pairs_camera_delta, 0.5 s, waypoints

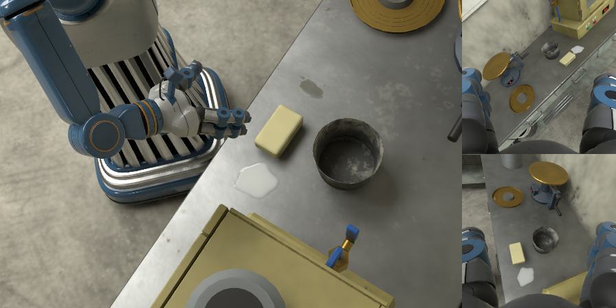R -29 -98 1081, 81 -32 49, 55 70 -46, 115, tips 0 -72 116, 15 70 117, -15 70 117. L -117 -705 1229, 50 86 3, -82 47 33, 115, tips 0 72 116, 15 -71 117, -15 -71 117. Camera 1465, -12 -35 -93

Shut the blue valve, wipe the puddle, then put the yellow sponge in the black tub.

R: position x=+87 y=+66 z=+21 rotation rx=+12.7 ry=-3.7 rz=+28.4 thumb thumb_x=+0 thumb_y=+0 thumb_z=+0 | L: position x=+0 y=+0 z=+0
